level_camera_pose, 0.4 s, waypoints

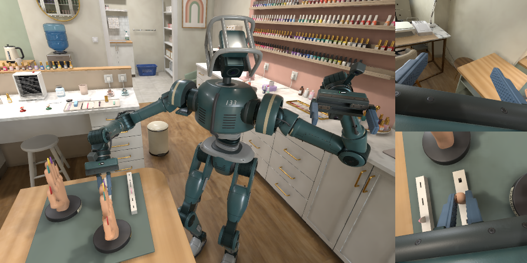R -318 583 621, 20 81 -55, -94 1 -34, 16. L 350 208 470, -36 23 -91, -93 2 37, 110. Base. Camera 652, 2 46 89, 100 -3 0
R420646405520581445406501466016 L587552368464523409407502537110 B500500500

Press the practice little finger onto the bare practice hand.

R428615391520581445406501466000
